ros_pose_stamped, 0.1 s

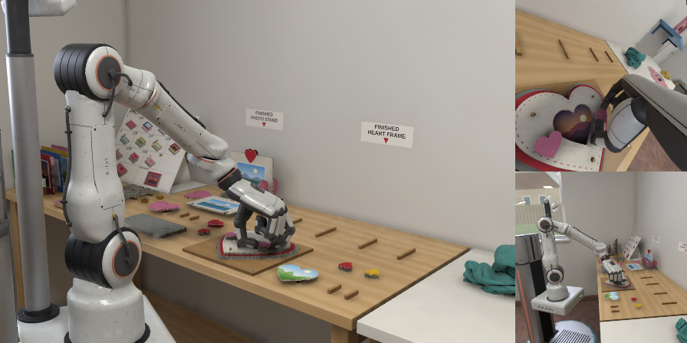R 481 139 800, 3 -2 -100, 87 -48 3, 15, tips 24 41 154, 25 91 156, 9 64 89, -14 61 80, -31 60 72. Base. Camera -134 -1130 1310, 41 89 -21, 91 -42 1
pose: {position: {x: 0.4813, y: 0.1388, z: 0.8000}, orientation: {x: 0.862, y: 0.507, z: 0.005, w: 0.016}}
gripper: {position: 0.0151}
thumb: {thumb_x: 0.0243, thumb_y: 0.0409, thumb_z: 0.1543}
index: {index_x: 0.0251, index_y: 0.0906, index_z: 0.1565}
middle: {middle_x: 0.0091, middle_y: 0.0640, middle_z: 0.0891}
ring: {ring_x: -0.0143, ring_y: 0.0605, ring_z: 0.0797}
little: {little_x: -0.0312, little_y: 0.0597, little_z: 0.0724}
base: {forward: 0.0000, left: 0.0000, turn_left: 0.000}

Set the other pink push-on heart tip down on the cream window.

pose: {position: {x: 0.4812, y: 0.1385, z: 0.8004}, orientation: {x: 0.862, y: 0.507, z: 0.005, w: 0.016}}
gripper: {position: 0.0181}
thumb: {thumb_x: 0.0242, thumb_y: 0.0382, thumb_z: 0.1546}
index: {index_x: 0.0248, index_y: 0.0935, index_z: 0.1568}
middle: {middle_x: 0.0091, middle_y: 0.0640, middle_z: 0.0890}
ring: {ring_x: -0.0143, ring_y: 0.0602, ring_z: 0.0794}
little: {little_x: -0.0306, little_y: 0.0596, little_z: 0.0723}
